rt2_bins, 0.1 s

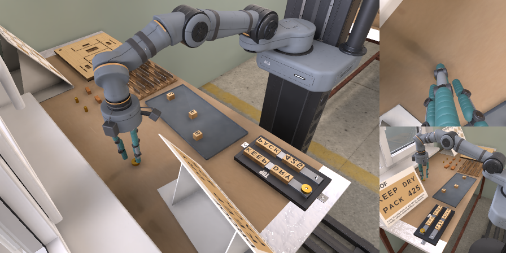R 715 -97 841, 0 0 -100, -2 -100 0, 37. Base. Camera 948 442 1474, -48 -55 -69, -74 68 -3

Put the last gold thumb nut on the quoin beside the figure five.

0 128 131 126 128 128 139 182 128 128 128
